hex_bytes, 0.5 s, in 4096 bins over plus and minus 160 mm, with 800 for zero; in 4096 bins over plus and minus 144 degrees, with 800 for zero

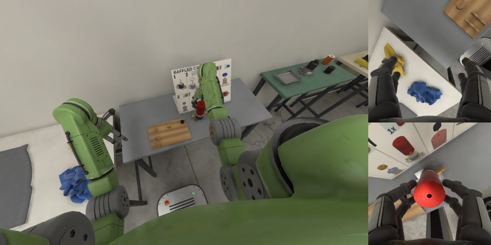R 111 630 528, 0 100 0, 98 0 -20, 52, tips 19 -34 146, 18 34 146, -18 34 146, -18 -33 146. L -359 555 289, -10 97 24, 81 22 -54, 126, tips 18 74 147, 18 -74 147, -18 -74 147, -18 74 147. Base. Head -17 57. Camera 751, 0 84 54, 100 0 0

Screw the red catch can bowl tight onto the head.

8057FC80080680063D9ED8008288008007D98018007AB80080082C807800800800800800800000800800800800800800800800800800800800800800800800800
